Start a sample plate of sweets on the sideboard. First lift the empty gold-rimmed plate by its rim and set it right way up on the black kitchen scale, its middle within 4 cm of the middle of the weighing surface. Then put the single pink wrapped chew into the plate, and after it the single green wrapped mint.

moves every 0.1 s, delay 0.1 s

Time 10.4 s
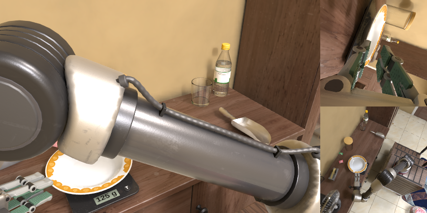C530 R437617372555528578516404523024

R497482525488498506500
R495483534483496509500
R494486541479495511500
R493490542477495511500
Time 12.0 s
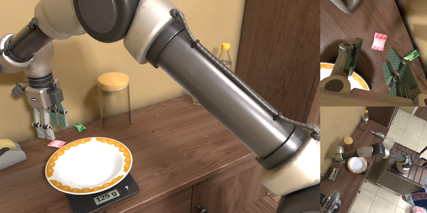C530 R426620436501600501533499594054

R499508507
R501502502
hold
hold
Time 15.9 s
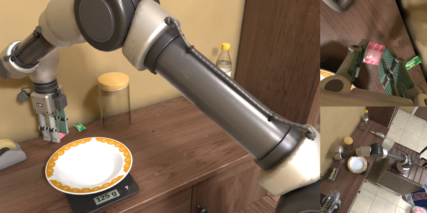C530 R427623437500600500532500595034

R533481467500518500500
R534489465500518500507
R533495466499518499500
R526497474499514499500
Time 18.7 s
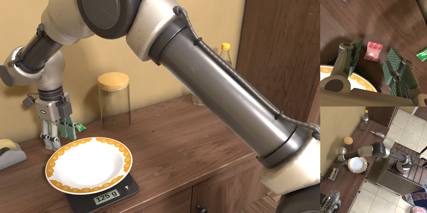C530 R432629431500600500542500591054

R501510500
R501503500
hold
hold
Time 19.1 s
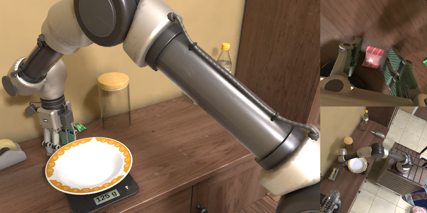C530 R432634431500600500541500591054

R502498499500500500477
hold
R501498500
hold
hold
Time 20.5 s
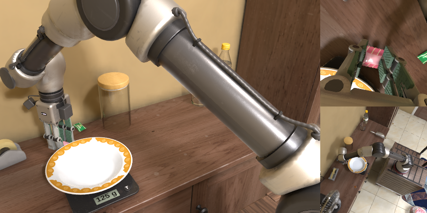C530 R432624431500600500541500591033

R505455496500501500500
R512466488500504500500
R521479479500507499500
R529490471500512499500
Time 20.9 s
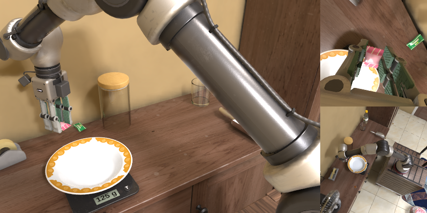C530 R434609429499600500544500590033

R533496467500516500500
R535498466500518500500
R533500467500519500500
R532504468499519500500
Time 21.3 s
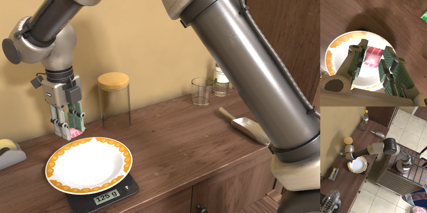C530 R448607414500600501564500577033

R532509469499518500500
R529519471499517500500
R524529475500515500500
R516534484500510499500
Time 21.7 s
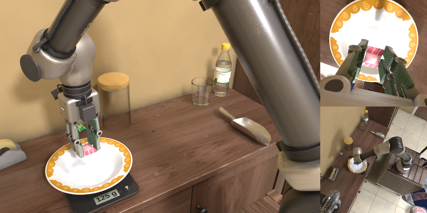C530 R459612402499600500580500560033

R509531492
R504523497
R502513499
R501505500
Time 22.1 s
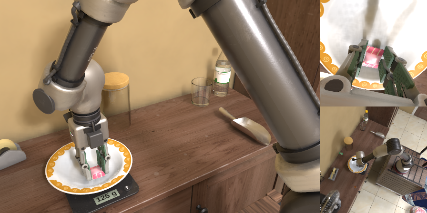C530 R463625397501600500585499552033

hold
hold
hold
R502498500500500501510
hold
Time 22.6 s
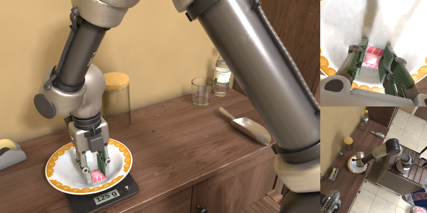C530 R463627397500600500585500552033

hold
hold
hold
hold
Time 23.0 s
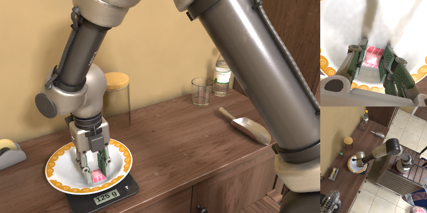C530 R463627398500600500585500552041

R501494499
R501485500
R499477506
R495473516
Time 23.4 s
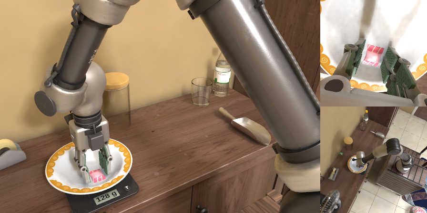C530 R463624398500600500585500552044

R490475529502499501500
R485482541503499502500
R482489549504499503500
R481495552505499503500
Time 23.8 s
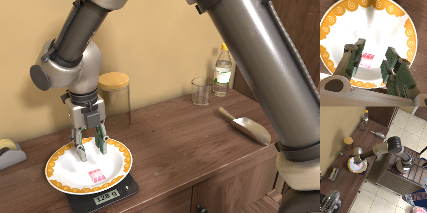C530 R458615412498600503585500553044

R482497552505498503500
R482498552506498504500
R481498552506498504500
R481499552506499504500
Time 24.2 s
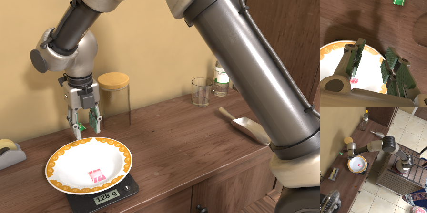C530 R451615431494599508583500555044

R482503550505499504500
R483509546505499503500
R487514536504499503500
R493517520
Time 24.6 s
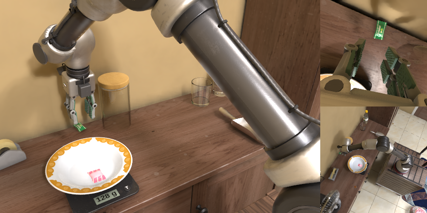C530 R444617452490598515582500557044

R498514508
hold
hold
hold
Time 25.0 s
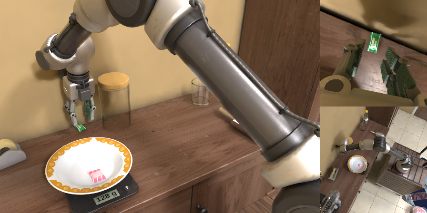C530 R442623458488598516582500557044

R501498500
R499501502501499500500
R496505506
R494511508500498500500
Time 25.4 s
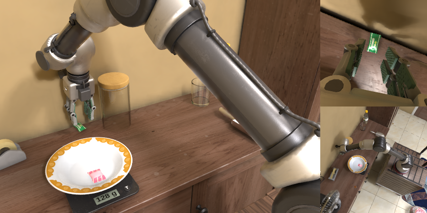C530 R441623459488598517582500557044

R496518507
R498519503500498500500
R500515501
R501508500
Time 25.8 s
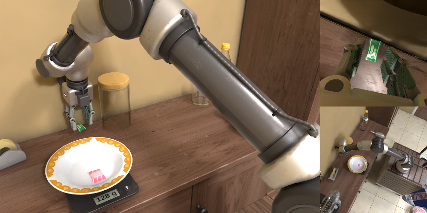C530 R439631461488598517580500560044

hold
hold
R501498499
hold
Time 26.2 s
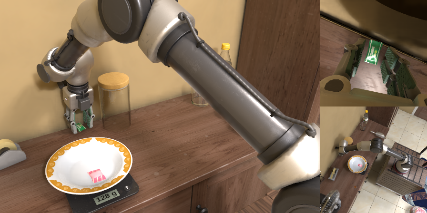C530 R439633461488598517580500560044

hold
R502498500500500501480
hold
R501497500500500500500
hold
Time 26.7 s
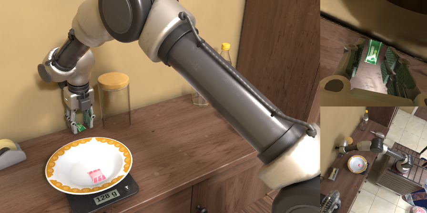C530 R439633461487598517580500560044

R501498499
hold
R501497500
R501490500
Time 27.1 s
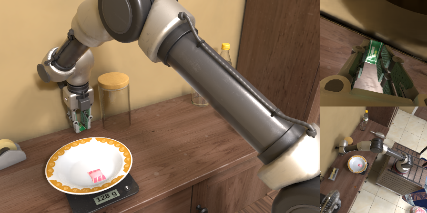C530 R439632461488598517580500560026

R502482499
R504471493
R506465486
R510464474
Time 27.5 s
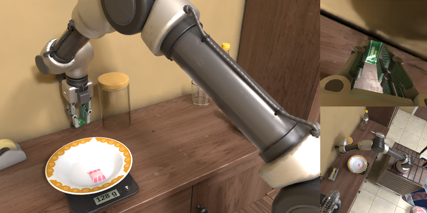C530 R440624459488598517580500560026

R514471464
R516480456
R517488453
R518494452
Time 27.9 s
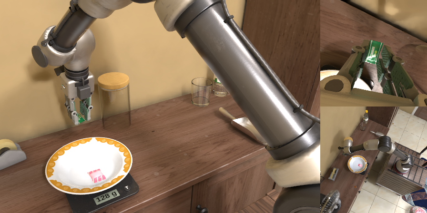C530 R445614444487598517580500560026

R518497451
R518500451
R518503451
R517509454
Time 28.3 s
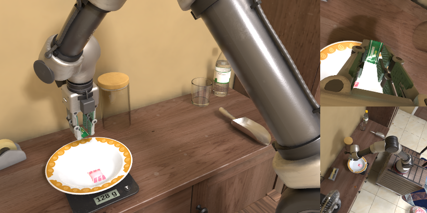C530 R451614423488598517580500560026

R516514458
R512519471
R507521483
R503518493
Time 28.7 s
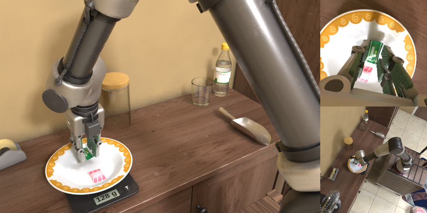C530 R456621408488598517580499560026

R502512497
R502505500
hold
R501498500
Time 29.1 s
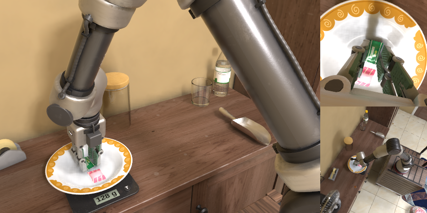C530 R456626407488598517580500560026

hold
R501498500500500500513
hold
hold
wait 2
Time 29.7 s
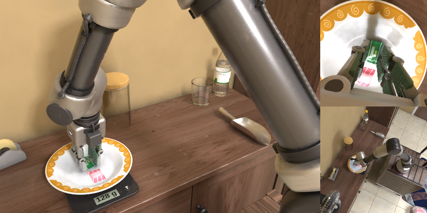C530 R456626407488598517580500560026

hold
R501497499
R501489499
R502479499
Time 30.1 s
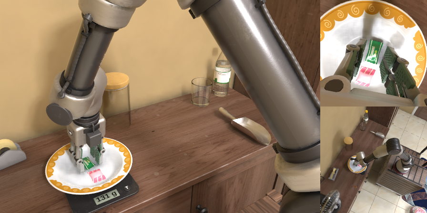C530 R456624407488598517580500560039

R503465499
R504455498
R505449497
R507450496
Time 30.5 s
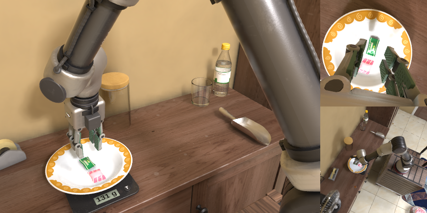C530 R457610407488598517580500560039

R507460496
R506473496
R503486498
R502494499
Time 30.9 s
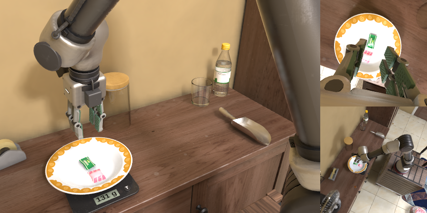C530 R459596405488598517580500560039

hold
hold
hold
hold
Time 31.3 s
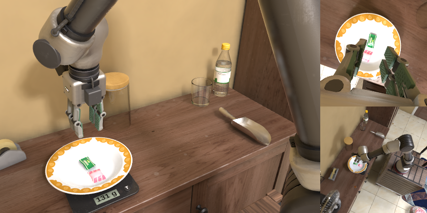C530 R459596405488598517580500560039

hold
hold
hold
hold
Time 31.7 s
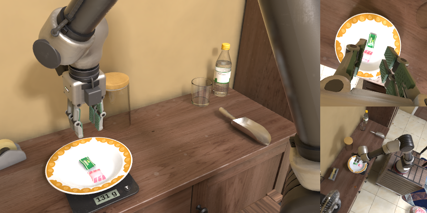C530 R459596405488598517580500560039

done
